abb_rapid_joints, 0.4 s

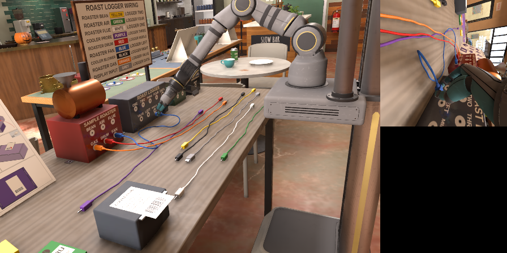R joints 4 54 17 89 -98 -22 6, 599 180 50, 57 0 -82, 1 100 0, 3, tips 13 28 104, 13 49 105, 5 37 53. Torso joints 583. Base. Camera -43 1157 448, 43 -82 -37, -90 -43 -8
MoveAbsJ [3.8,54.5,17.3,89.1,-97.8,-21.9,5.7], vmax, fine, tool0;
g_MoveTo 2.7;
Set_thumb [12.6,28.0,104.4];
Set_index [13.2,49.3,105.3];
Set_middle [5.4,37.4,53.3];
Set_torso [582.8];
Set_base [0.0,0.0,0.0];

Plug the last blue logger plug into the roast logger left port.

MoveAbsJ [2.9,56.1,16.3,86.6,-99.3,-22.6,7.3], vmax, fine, tool0;
g_MoveTo 0.0;
Set_thumb [14.0,42.1,99.4];
Set_index [15.3,35.7,100.2];
Set_middle [5.4,37.4,53.1];
Set_base [-0.1,-0.1,0.0];
